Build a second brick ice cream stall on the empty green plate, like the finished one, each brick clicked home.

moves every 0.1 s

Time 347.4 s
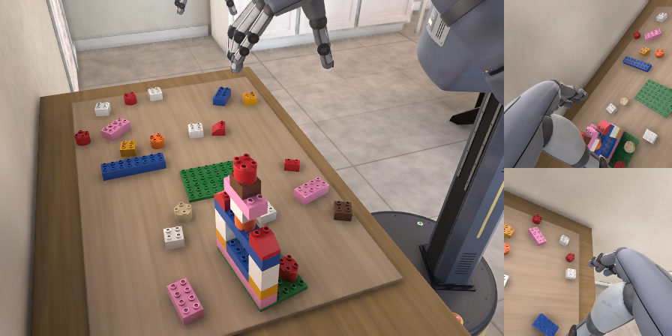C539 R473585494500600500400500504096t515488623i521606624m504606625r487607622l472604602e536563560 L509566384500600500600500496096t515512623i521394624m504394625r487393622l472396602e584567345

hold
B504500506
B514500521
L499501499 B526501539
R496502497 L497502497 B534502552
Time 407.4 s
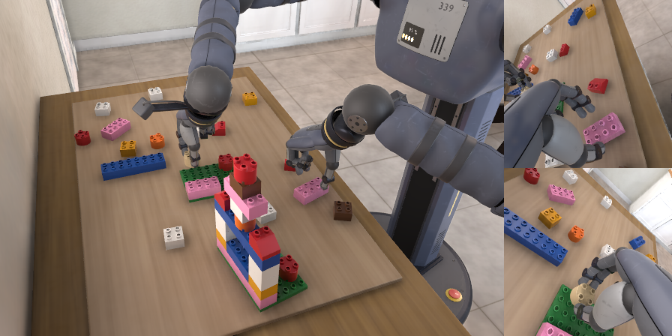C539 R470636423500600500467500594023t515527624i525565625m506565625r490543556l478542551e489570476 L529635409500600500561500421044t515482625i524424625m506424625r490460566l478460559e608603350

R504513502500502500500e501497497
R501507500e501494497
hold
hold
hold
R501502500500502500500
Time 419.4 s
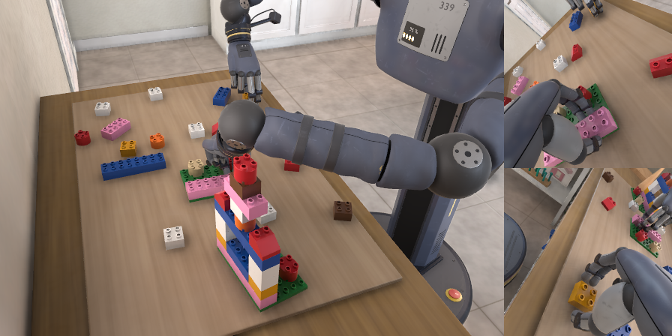C539 R498643499500600500525500403044t515517624i524576625m506576626r490540566l478539559e528576588 L491641413500600502531502405025t515473624i523432625m505433624r490457556l478458551e572600372

Rt500504500i500496500m500495500 L500505500t503472490i499514496m500513495
Rt500505500i500495500 L500502500500500500500t501490498i500505499m500505499
Rm500494500 L501500500t500501500i500499500m500499500
Rt500504500i500495500m500494500 L501500500t500502500i500498500m500498500
Rt500504500i500495500m500494500 L501499500t500502500i500497500m500497500
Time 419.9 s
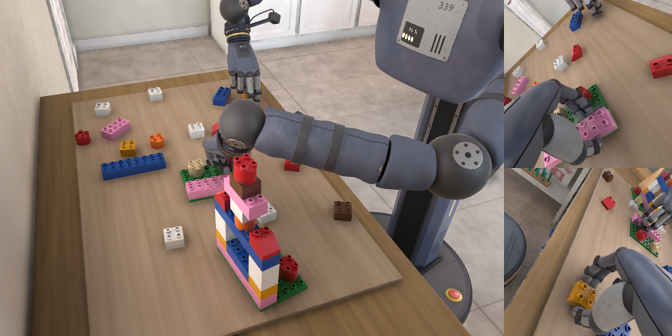C539 R498643499500600500525500403031t515522624i524570625m506568626r490540566l478539559e528576588 L491641413500600502531502405031t514476624i524430625m505430625r490457556l478458551e572600372

Rt500504500i500495500m500494500 Lt500503500i500496500m500496500
Rt500499500i500495500m500499499 Lt500509499i500492500m500492500r500502504l500501504
Rt500502500i500499500m500498499 L500498500t500507500i500495500m501495500r500501503l500501503
R500499500t501516496i499494498m500492497r500500499l501500499 L500496500i500498500r500502506l501502506
R501491497t503531490i498489496m499486495r500500497l501500497 L501489499500499500500t501500500l500500503
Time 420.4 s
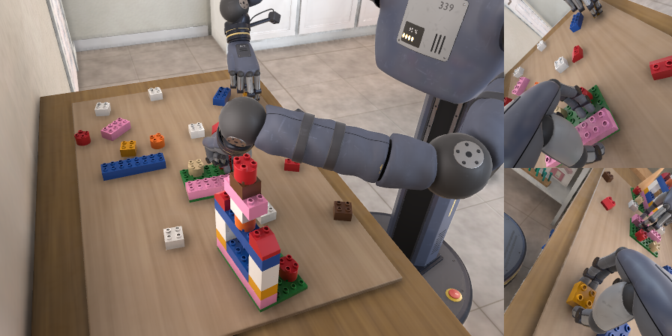C539 R498642499500600500525500403027t516524624i524566625m506565625r490540565l479539559e528576588 L491640413500600502531502405045t514483624i524424625m506424625r490459561l478460556e572600372

R501483492t504539484i498483494m499482492 L503484498500498500500t501499500r500500504l500500503e502491492
R500480478500499500500t503537485r500500497l501500497 L508486496500494500500r500500502l500500502
R498483464i498482494m499481492r500500497l501500498 L513491494500490500500r500500502
R498489454l500500498 L517494491500487500500r500500502
R498494450500499500500m499481491r500500497l500500498 L520495489500484499500r500500502l501500501
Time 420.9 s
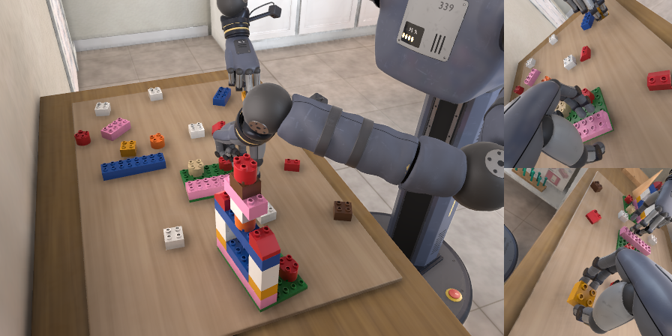C539 R497634485500600500526500404025t515525624i524566625m505565625r490540561l479539555e515572581 L496634411499600502544502410044t515482624i524424625m506424625r490459565l478460558e578599364

R498496449500498500500 L522495489500483499500
R498496449r500501497l500501498 L523494489500483500500r500501501
R498496449500499500500e460481454 L523495489500482500500l500501501
R497496450e465481451 L523495489500482499500
R497496450499499500500r499501499l500501499e471484451 L523494489500482499500
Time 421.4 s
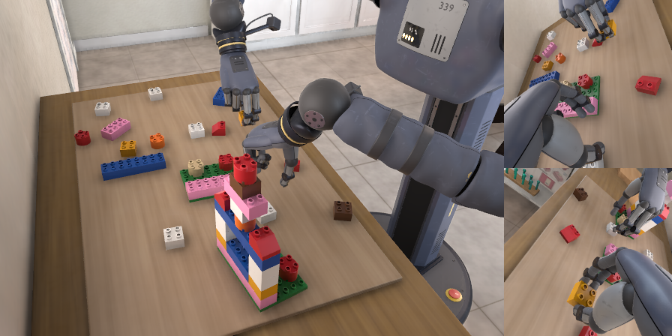C539 R496632458500600501529501404025t515525624i524566625m505565625r491541558l479540552e492562556 L509631405500600502571501429044t515482624i524424625m506424625r490460566l479461560e594600354

R498497450499499500500 L523495490500483500500
R497496449500499501500 L523495490500483500500
R497496449500499501500r500501499l500501499 L523494489499482499500
R498497450499499500500 L523494489499482499500
R498497451499499500500e491497452 L523495489500482500500
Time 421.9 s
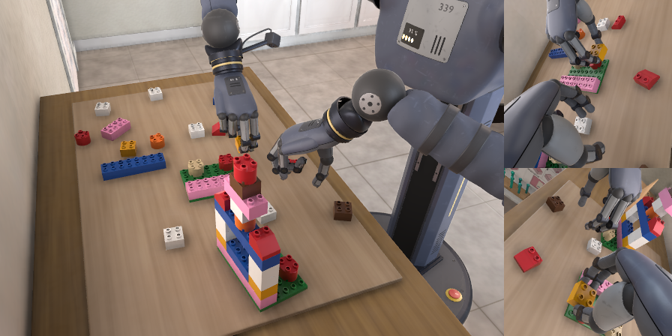C539 R496630427501600501531500405025t515525624i524566625m505565625r490542556l478542551e482558527 L523627399499600501591501459044t515482624i524424625m506424625r490460566l479461560e609599348

R498500457499499500500e494499457 L523495489500483500500
R498503466e497501465 L523495490500483499500
R499508480500499500500 L521495490500483499500
R499511492 L519495491499485499500
R500509499 L515496494499488500500
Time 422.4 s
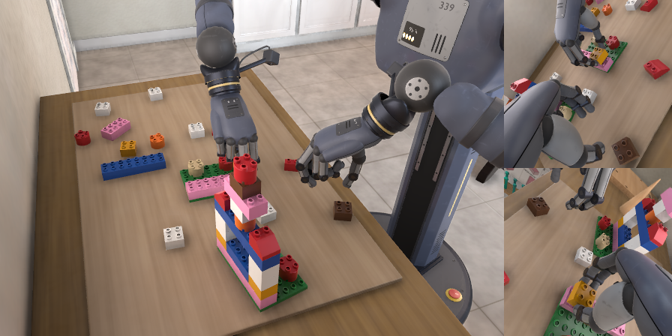C539 R495634415501600501533500405025t515525624i524566625m505565625r490542556l478542551e480559511 L534625394500600500599500488044t515482624i524424625m506424625r490460566l479461560e621597345

L511497496500492500500
R500501501 L506499498500496500500
hold
L499500500
hold
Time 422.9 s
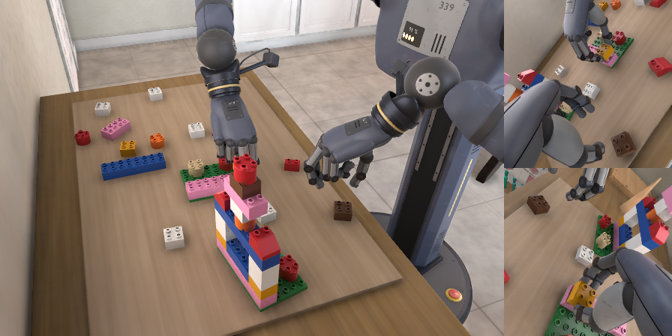C539 R495634415501600500533500405025t515525624i524566625m505565625r490542556l478542551e480560511 L536624393499600500600501494044t515482624i524424625m506424625r490460566l479461560e623597345

hold
hold
R500501499499497500500
R500502498498494500500
R500503499498495500500 L500500500
R500502500
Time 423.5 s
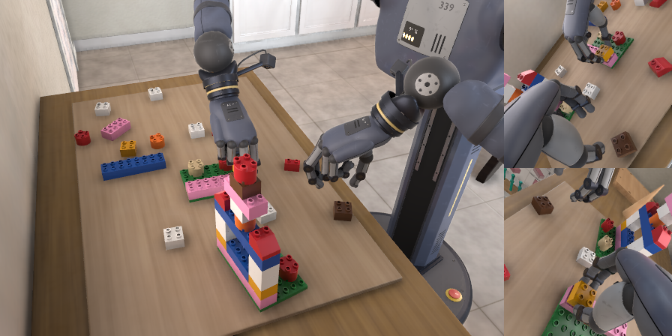C539 R495635414501600498538498408025t515525624i524566625m505565625r490542556l478542551e480562511 L536624393499600500600501493044t515482624i524424625m506424625r490460566l479461560e623597345

R500502500500500500500
R500503500t502536485i497481493m501481492r500501499
R500505500
R500507500
R500511500
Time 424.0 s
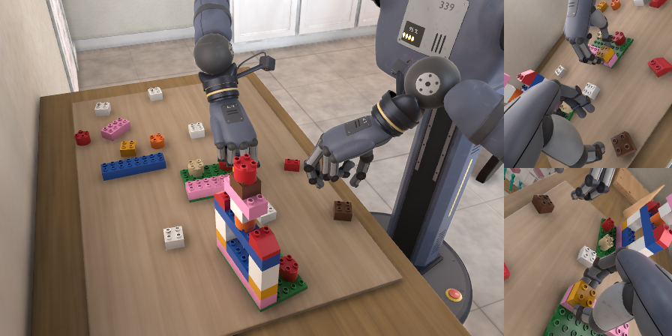C539 R495636414501600498538498407025t515525624i523566625m507565625r490543556l478542551e480563511 L536624393499600500600501493044t515482624i524424625m506424625r490460566l479461560e623597345

R500515501
R500513501
R500512501t504537485i499483494
R500509501
R500506501
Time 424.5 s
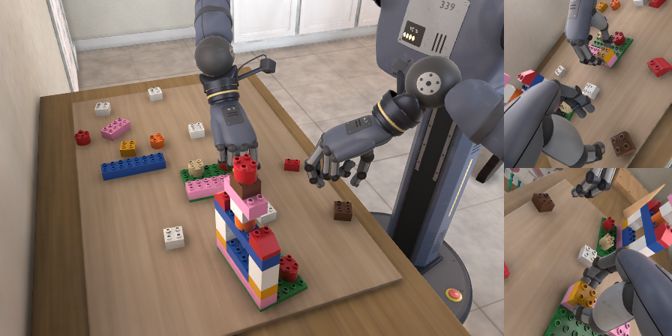C539 R495637414500600497538498407025t516525624i523565624m507564625r490543555l478542551e480564511 L536624393499600500600501493044t515482624i524424625m506424625r490460566l479461560e623597345

hold
R501506501
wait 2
R500503501t501520495i499491498m499491497
R500500500500500500500t500501500i500500501m500499500
R500500500t500498500i500501500m500501500
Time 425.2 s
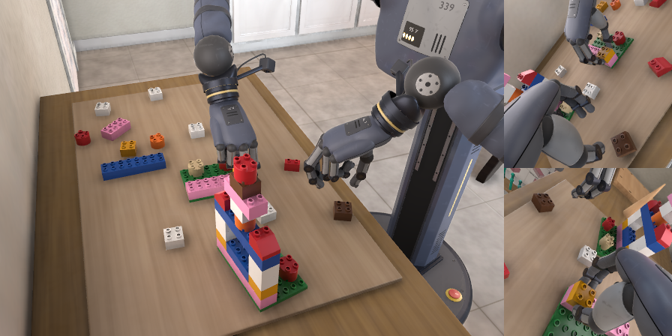C539 R495636414500600498538498407027t516523624i524566625m507565625r490543555l478542551e480564511 L536624393499600500600501494044t515482624i524424625m506424625r490460566l479461560e623597345

R500500500t500498500i500503500m500503500
Rt500497499i500504499m500504499
R500499500t499494500i500508500m500509500r500499502l500499501
R500498500m500509500r500498506l501497503
R500495500t499497500m499506500r500499504l500499504
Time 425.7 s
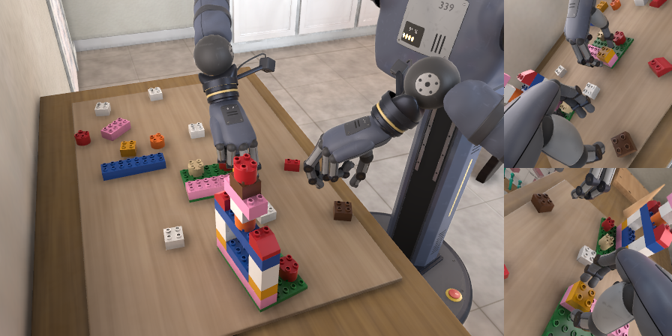C539 R495636414500600498538498407042t516517624i524574625m507574625r490542558l478541552e480564511 L536624393499600500600501493044t515482624i524424625m506424625r490460566l479461560e623597345

R500488502500499500500t499500500i499502500m499502500r500497504l500499503e501491502
R500481506500498500500r500499505l501499505 Le500497499
R498480519500494500500
R495482532500490500500r500501503l501500504
R493492544501487500500r500500502
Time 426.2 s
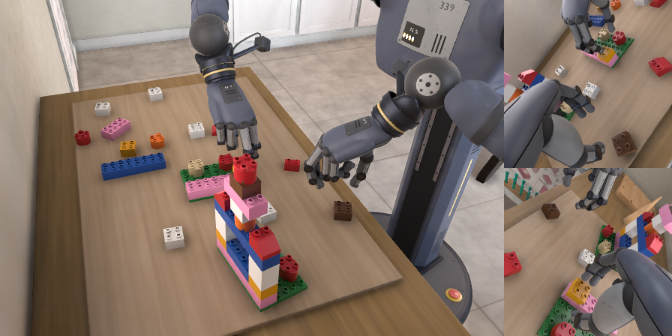C539 R494628421500600498545498411044t515517624i523576625m507576625r490540565l479539559e480561520 L536624393499600500600501494044t515482624i524424625m506424625r490460566l479461560e623596345

R492499549501485500500l500500501
R492504550501484500500
R493505550500484500500e509508535
R492505550500484500500e510506532
R492506551501484500500e511505530
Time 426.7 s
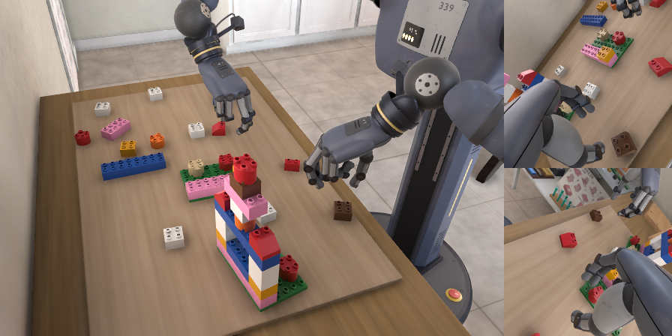C539 R489629448500600498569499427044t515517624i523576625m507576625r490540566l479539560e484566540 L536624393499600500600501493044t515482624i524424625m506424625r490460566l479461560e623596344

R492506551501484500500e512504529
R492506551501483500500
R492506550501483500500
R492507550502484500500
R492507551502484500500
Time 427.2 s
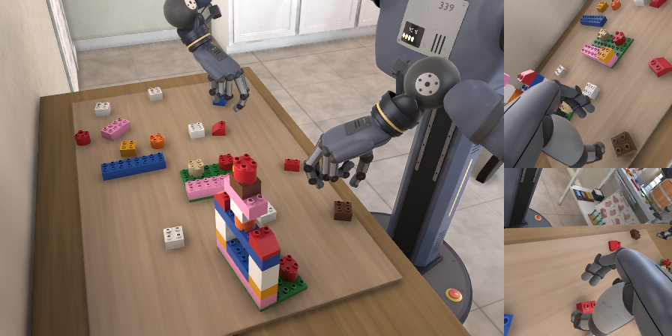C539 R485631473500600498586499449044t515517624i523576625m507576625r490540566l479539560e491568555 L536624393499600500600501493044t515482624i524424625m506424625r490460566l479461560e623596345

R491506551501484500500
R492505548501485500500
R493505544501486500500
R494505534501489500500
R496503524501493500500
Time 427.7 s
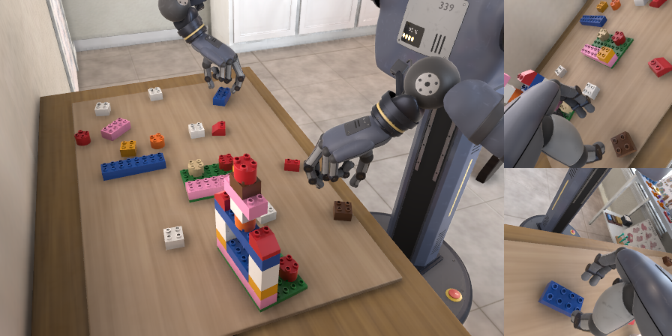C539 R481634498500600499597499474044t515517624i523576625m507576625r490540566l479539560e498570564 L536624393499600500600501493044t515482624i524424625m506424625r490460566l479461560e623596345

R497502512502496500500
hold
hold
hold
R500504500
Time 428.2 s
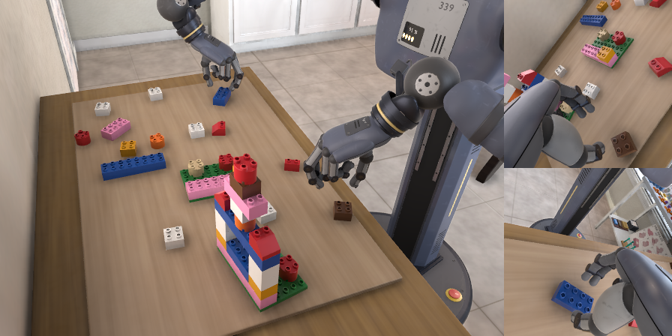C539 R479635502501600501598500479044t515517624i523576625m507576625r490540566l479539560e498570565 L536624393499600500600501494044t515482624i524424625m506424625r490460566l479461560e623596345

R500509500
R500513499e498499499
R500514499499501501500e498498499
R500512500
R501509500500500500500
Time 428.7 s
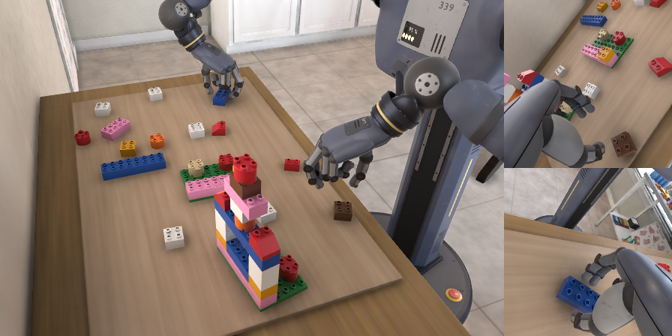C539 R479641502500600500598500478044t515517624i523576625m507576625r490540566l479539560e497570564 L536624393499600500600501493044t515482624i524424625m506424625r490460566l479461560e623596345

R501505500
R500502500
hold
hold
Rt500504500i500497500m500496500
Rt500505500i500496500m500495500
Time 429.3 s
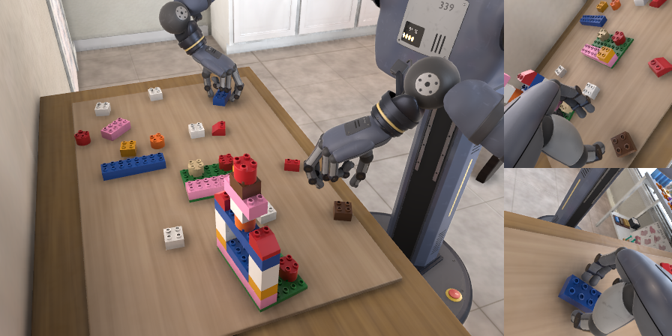C539 R480643502500600500598500479043t515518624i523575625m507575625r490540566l479539560e497570563 L536624393499600500600501493044t515482624i524424625m506424625r490460566l479461560e623596345

Ri500496500m500495500
Rt500504500i500496500m500495500
Rt500504500i500496500m500495500
Rt500504500i500496500m500495500
Rt500504500i500496500m500495500
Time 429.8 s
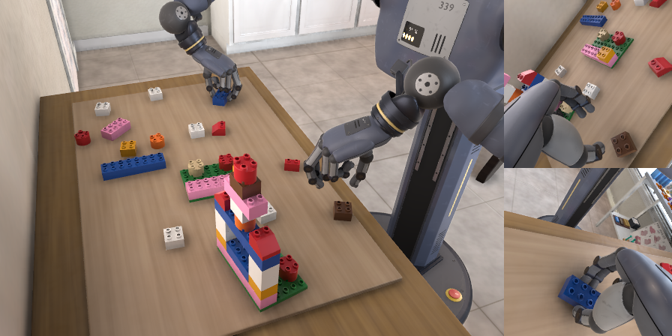C539 R480643502500600500598500479029t515524624i523568625m507568626r490540566l479539560e497570563 L536624393499600500600501493044t515482624i524424625m506424625r490460566l479461560e623596345

Rt500499500i500496500m500500499
Rt500507499i500498500m500496499
Rt502522494i499492498m499490496r500501498l500500498
Rt503535487i498486495m499484493r500500497
Rt504537485i498483494m499482492l501500497
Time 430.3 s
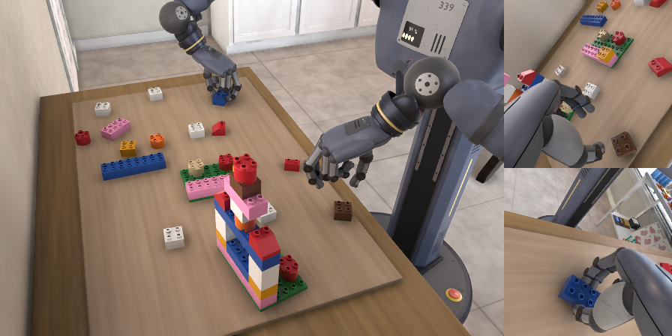C539 R480643502500600500598500479026t515526624i523567625m506567625r490540564l479539558e497570563 L536624393499600500600501493044t515482624i524424625m506424625r490460566l479461560e623596345

R500498500t504537485i498482494m499481492r500500497
R501490498500501500500r500500497l501501497
R503481494500502500500r500500497
R509479482500506500500r500500497l500500498
R514483469500510500500r500500497l500500498
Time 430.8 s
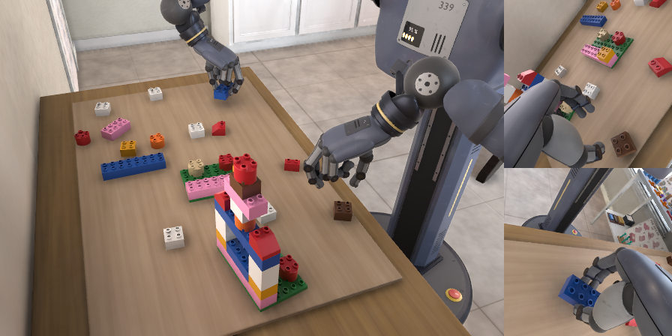C539 R482635497500600500596500472025t515526624i523567625m506566625r491540560l479540554e497569564 L536624393499600500600501493044t515482624i524424625m506424625r490460566l479461560e623596345

R517488459500513500500
R517492452500515500500
R515493449500517500500r499501498l500501498e486496481 Le500501500
R513493448499517500500e486495479
R510493447499517500500e485495475
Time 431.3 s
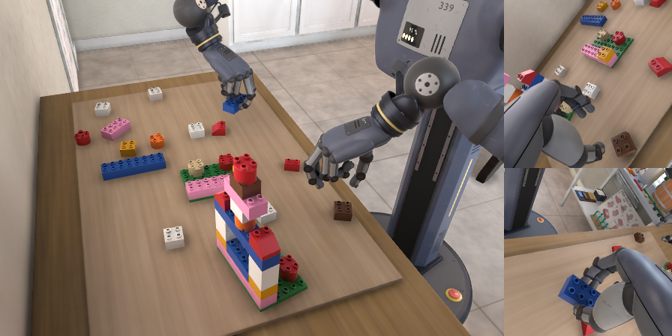C539 R491631471500600501584500446025t515526624i523567625m506566625r490541557l479541551e491567555 L536624393500600500600500493044t515482624i524424625m506424625r490460566l479461560e623596345

R507493447499517500500r500502499l500501499e484495470
R503493446500518500500
R500494446499518500500
R496494446499517500500
R493494447499517501500
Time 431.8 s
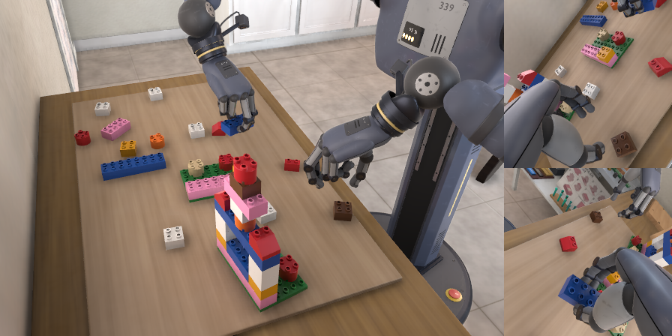C539 R491627442501600501563500422025t515526624i523567625m506566625r490542556l478542551e483565537 L536624393499600500600501493044t515482624i524424625m506424625r490460566l479461560e623596345

R490493447499517501500e490491459
R487493448499517501500e493488460
R484495449500517501500e495489460
R483499453500516500500e497493461
R485508463499512500500
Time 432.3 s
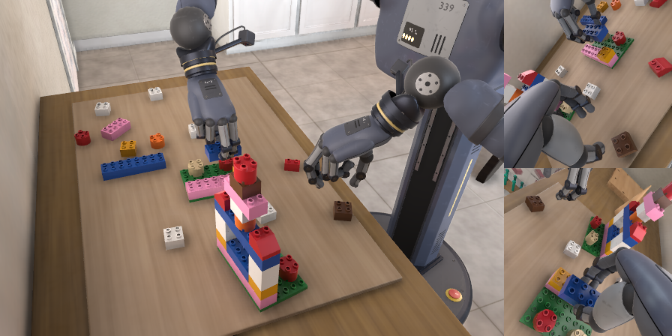C539 R485625415501600500537500407025t515526624i523567625m506566625r490542556l478542551e480560515 L536624393499600500600501493044t515482624i524424625m506424625r490460566l479461560e623596345

R488519476499508501500
R493522488500504501500
R497518496500502501500
R499510500t503536485i498482494
R500504500
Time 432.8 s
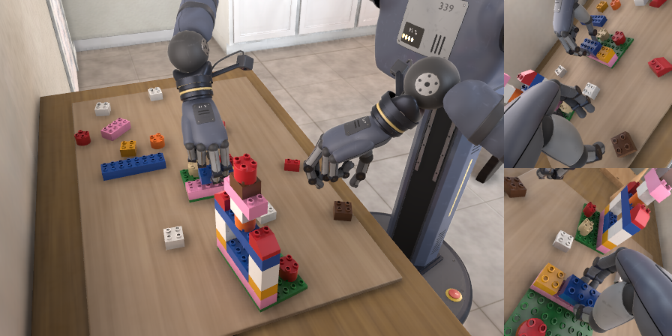C539 R482634410500600500532500405025t515526624i523567625m506566625r490542556l478542551e480564508 L536624393499600500600501493044t515482624i524424625m506424625r490460566l479461560e623596345

R500501500
hold
hold
R501501501500499500500
R502501501499499500500
R503501500499499500500
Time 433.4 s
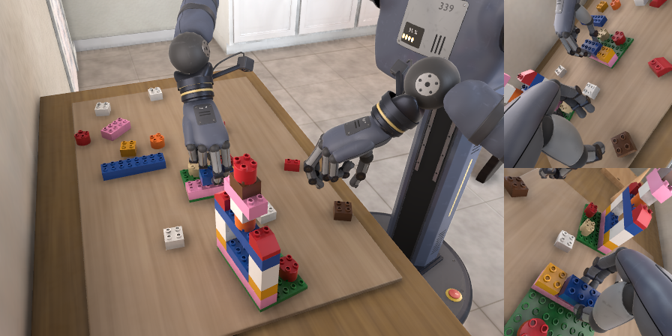C539 R483634410500600499533499405025t515526624i523567625m506566625r490542556l478542551e480565508 L536624393499600500600501493044t515482624i524424625m506424625r490460566l479461560e623596345

R503501500499498500500
R502502500
R501502501
R500503501
R500504500
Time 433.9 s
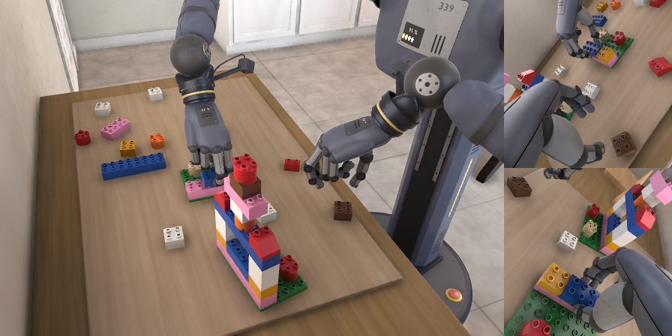C539 R484635410500600499534499406025t515526624i523567625m506566625r490542556l478542551e480566509 L536624393499600500600501493044t515482624i524424625m506424625r490460566l479461560e623596345

R500505500
R500507500
R500510500
R500512500
R500515500501500499500
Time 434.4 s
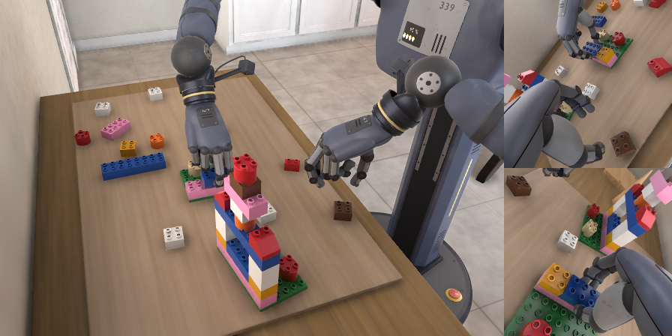C539 R484636410500600498534498406025t515526624i523566625m506566625r490542556l478542551e480567509 L536624393499600500600501493044t515482624i524424625m506424625r490460566l479461560e623596345

R500517500
R500517501
hold
R500510501
R500506501
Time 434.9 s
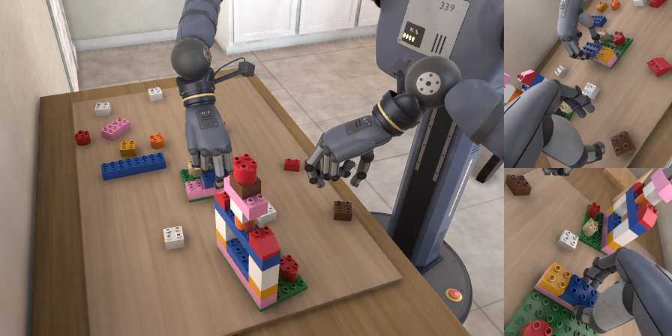C539 R484637410500600498534498406025t515525624i523566625m506565624r490542556l478542551e480567508 L536624393499600500600501493044t515482624i524424625m506424625r490460566l479461560e623596345

R500506501e500499498
R500506501
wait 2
R500507500
R500509500
R500512500
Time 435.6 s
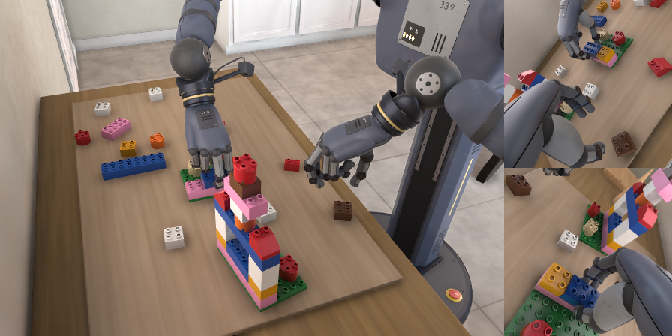C539 R484637410501600498534498406025t515525624i523565625m506565624r490542556l478542551e480567508 L536624393499600500600501493044t515482624i524424625m506424625r490460566l479461560e623596345

R500516500
R500520500t504538484
R499523500
R499521500
R500514500
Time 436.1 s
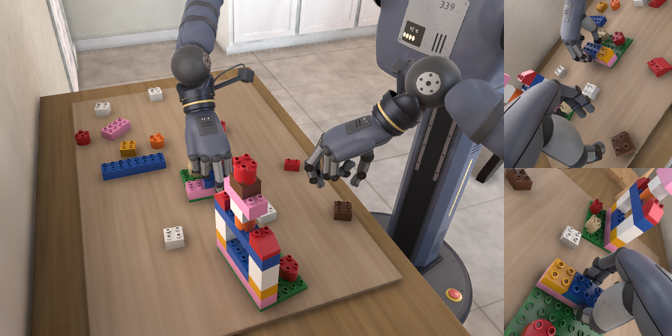C539 R484640410501600498534498406025t515525624i523565624m506565624r490542556l478542551e480569507 L536624393499600500600501493044t515482624i524424625m506424625r490460566l479461560e623596345

R501504501
R500497500
R500496500
hold
hold
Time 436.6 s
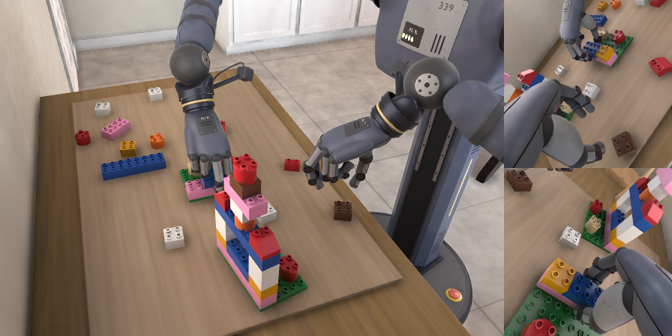C539 R484639410501600499534499406025t514525624i523565625m506565625r490542556l478542551e480568508 L536624393500600500600500494044t515482624i524424625m506424625r490460566l479461560e623596345

hold
hold
Rt503529490i498487496m500486494
R500501500t501510498i499496499m500495499
R501500500t500499500i500501500m500501500
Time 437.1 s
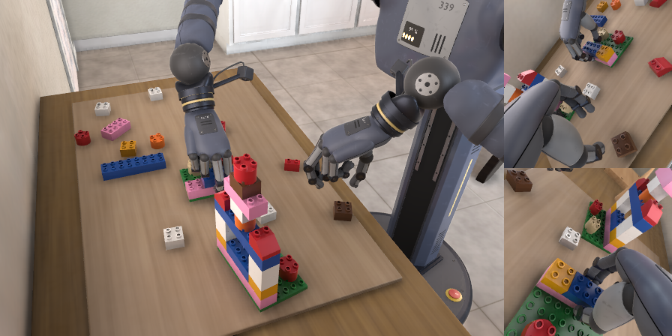C539 R484639410501600499534499406026t515525624i523566625m506565625r490542556l478542551e480568508 L536624393499600500600501493044t515482624i524424625m506424625r490460566l479461560e623596345

R501499500t500498500i500502500m500502500
Rt500498500i500503500m500503500
R500499500t500497500i500504500m500504500
R500498500t500496500i500506500m500506500r500500503l500499503
R500496500t500498500i500503500m500504500r500499504
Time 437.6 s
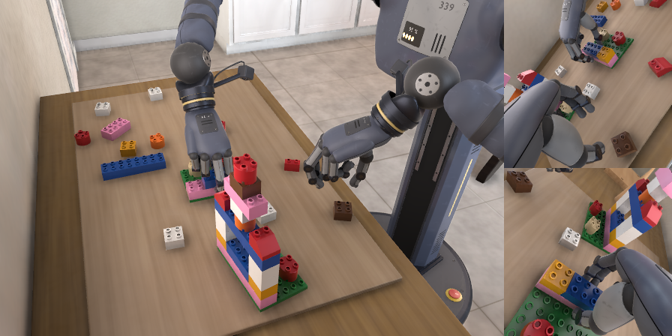C539 R484638410501600499534499406036t514520624i523571625m506571625r490542557l478541551e480568508 L536624393499600500600501493044t515482624i524424625m506424625r490460566l479461560e623596345

R500489500r500498507l501498506e500491500
R501482501501501500500t501501500r500500504l500499503
R501479501i501500500r500500504
R502482501501501501500r500500502l500500502
R501489500i500501500r500500502
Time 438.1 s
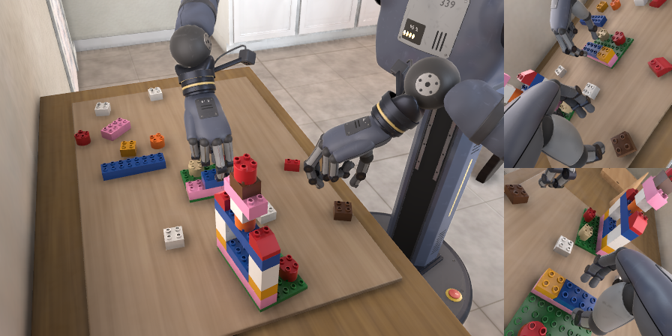C539 R484631410500600500533500406038t515520624i524573625m506573625r490541563l478540556e480562509 L536624393499600500600501493044t515482624i524424625m506424625r490460566l479461560e624595345

Rr500500502
Rr500499501l501500502
Rr500499501
R500500500t500504500i500497500m500496500
Rt500505500i500496500
Rt500505500m500495500
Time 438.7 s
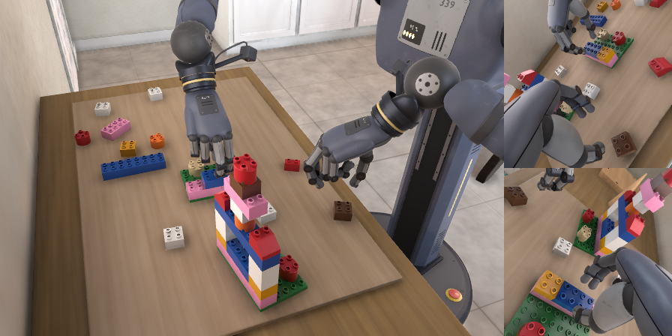C539 R484629410500600500533500405031t515524624i523570625m506569625r490540566l479539559e480562509 L536624393499600500600501493044t515482624i524424625m506424625r490460566l479461560e624595345

R500503500t500504500i500496500m500495500
R500507499t500504500i500496500m500496500
R500509499t500504500i500496500m500495500
R500509500t500504500i500496500m500495500
R500509500t500504500i500496500m500495500
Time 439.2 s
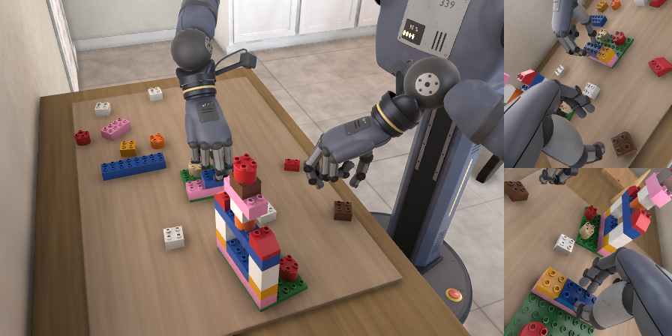C539 R484632410500600500533500405020t515529624i523565625m506563625r490540566l479539559e480564508 L536624393499600500600501493044t515482624i524424625m506424625r490460566l479461560e624595345

R501510500t500504500i500496500m501500500
R501513501t499500500i500496500m500501500
R500517501i500496500
R500521501t501508498i500498499m500496499
R500524501501500499500r500500499l500500499
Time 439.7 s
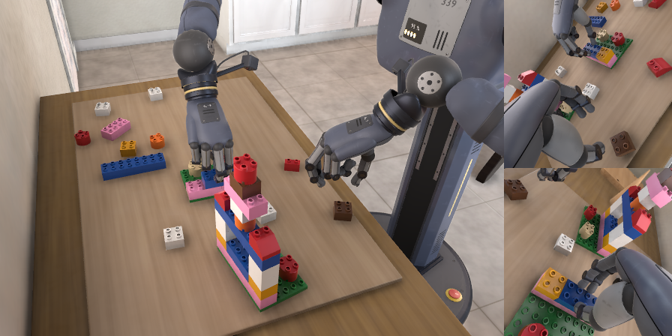C539 R484633410499600499532500405018t515529624i524561625m506562625r490540566l479539559e480565508 L537624393499600500600501493044t515482624i524424625m506424625r490460566l479461560e624595345

R500528501m500496499r500500498l500500498
R500529501
R500522502r500500498
R496503497500500499500
hold
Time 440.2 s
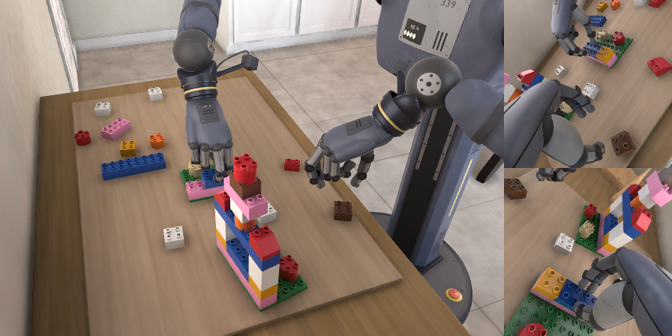C539 R483633409499600500532501405017t516529624i524561625m507562625r490540563l479539557e480564507 L536624393499600500600501494044t515482624i524424625m506424625r490460566l479461560e624596345

L498500499
Rt499510498i499498500l500500499
Rt499511497m500496498r500501499
R500503500t500512497i499497499m500495498
Rt500513497i500496499r500501499
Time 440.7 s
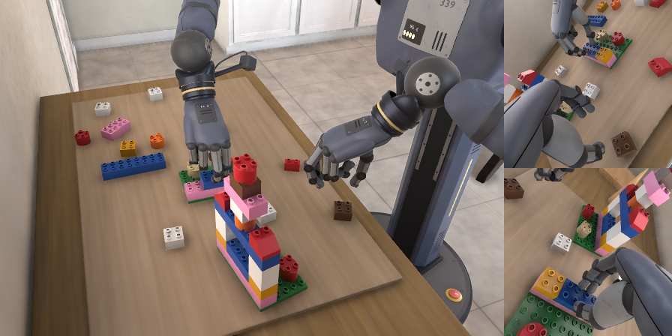C539 R483633409499600499531500405017t516530624i523561625m507562625r490541562l479539557e480565508 L536624393499600500600501494044t515482624i524424625m506424625r490460566l479461560e624595345

R501502501t500514496m499494497l500501499
R500498501t500513497m499494498 L499501500500501500500
R498490502t500505498i500502500m500500499r500499501l500500501 L495502500500505500500
R493484505500501500500t499494500i500509500m500507500r500499503l501499503 L491503500500509500500
R484485511t499484501i500514501m500513501r500499503e500493510 L486504501500513500500
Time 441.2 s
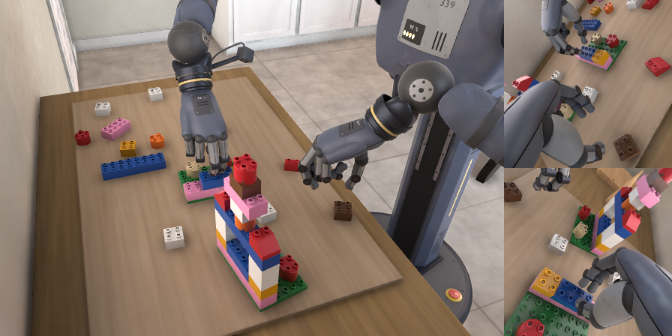C539 R481628411499600500531500405020t516531623i524566625m506566625r490540564l479539558e480563509 L533625393500600500599500484044t515482624i524424625m506424625r490460566l479461560e623596345

R474491518500502500500m500511501l500500502e500497515 L484506501500515500500
R464498523500503500500r500500502l500500501e500503517 L482506501500517500500
R460504527500504500500e500506517 L482506501500518500500
R459506528500504499500 L481507500500518500500
R459506528501504500500 L482507500500517500500
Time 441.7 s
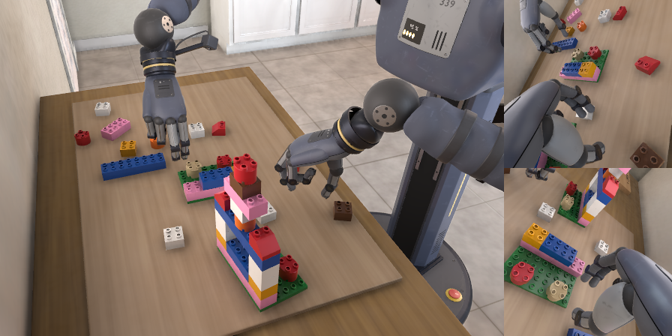C539 R461629424500600500525500403039t515520624i523573625m506574626r490540566l479539559e480565518 L524629393500600500589500454044t515482624i524424625m506424625r490460566l479461560e615596346

R459506528501504500500 L482506501500517500500
R459505528500504500500 L482506501500518500500
R459505527500504500500e501506505 L482507501500518500500
R460506527500504500500e499504499 L482506500500518501500
R464505524500504500500 L482506500500518500500
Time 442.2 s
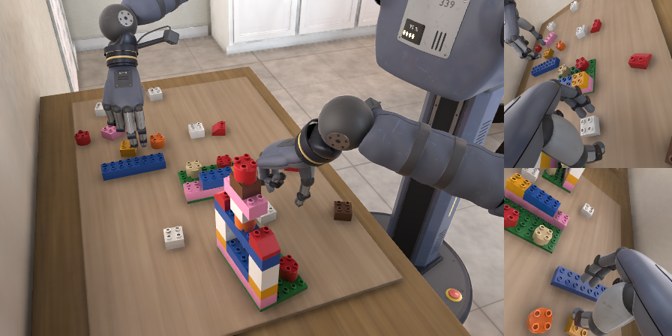C539 R439632438500600500517500402039t515520624i523573626m506574626r490540566l479539559e480569522 L514632393500600500569500427044t515482624i524424625m506424625r490460566l479461560e603597350

R472506519501503500500 L482506500500517500500
R482510511 L483506501500516500500
R491511505 L486505500500515500500
R498506501 L489504500500511500500
R500501501500501500500 L493503500500507501500
